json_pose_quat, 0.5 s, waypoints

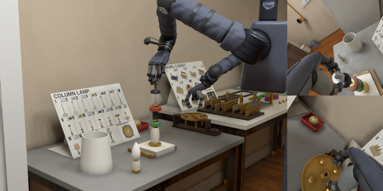R 449 -296 132, 0 0 -100, 99 -15 0, 43, tips 15 18 125, 24 76 125, 6 76 125, -10 40 66, -21 39 60. L 483 124 321, 0 0 -100, 0 -100 0, 25, tips 15 -23 124, 24 -63 125, 6 -63 125, -10 -43 56, -22 -42 51. Base. Camera -209 1562 560, 45 -87 -19, -89 -46 0
{"right": {"position": [0.449, -0.296, 0.132], "rotation": [0.001, 0.759, 0.651, 0.001], "gripper": 0.043, "thumb": [0.015, 0.018, 0.125], "index": [0.024, 0.076, 0.125], "middle": [0.006, 0.076, 0.125], "ring": [-0.010, 0.040, 0.066], "little": [-0.021, 0.039, 0.060]}, "left": {"position": [0.483, 0.124, 0.321], "rotation": [0.001, -1.000, 0.001, 0.000], "gripper": 0.025, "thumb": [0.015, -0.023, 0.124], "index": [0.024, -0.063, 0.125], "middle": [0.006, -0.063, 0.125], "ring": [-0.010, -0.043, 0.056], "little": [-0.022, -0.042, 0.051]}, "base": [0.000, 0.000, 0.000]}

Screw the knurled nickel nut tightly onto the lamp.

{"right": {"gripper": 0.044, "index": [0.024, 0.077, 0.125]}, "left": {"position": [0.484, 0.124, 0.301], "rotation": [-0.002, -0.992, 0.128, -0.002], "gripper": 0.011, "thumb": [0.017, -0.040, 0.119], "index": [0.022, -0.053, 0.122], "middle": [0.006, -0.056, 0.123], "ring": [-0.011, -0.044, 0.055]}}
